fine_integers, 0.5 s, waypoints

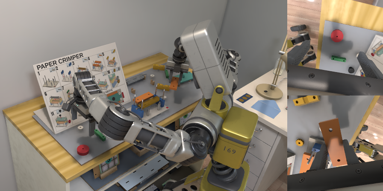R 314 -345 143, 0 0 -100, -97 -25 0, 36. L 486 222 169, 0 0 -100, 93 -36 0, 110. Base. Camera -97 1053 1016, 31 -77 -56, -89 -44 10
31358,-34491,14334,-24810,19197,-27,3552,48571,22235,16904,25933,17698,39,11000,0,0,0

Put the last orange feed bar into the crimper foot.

34479,-21124,15640,-19046,24935,-2,2559,48564,22275,16869,25928,17698,30,11000,-12,0,2
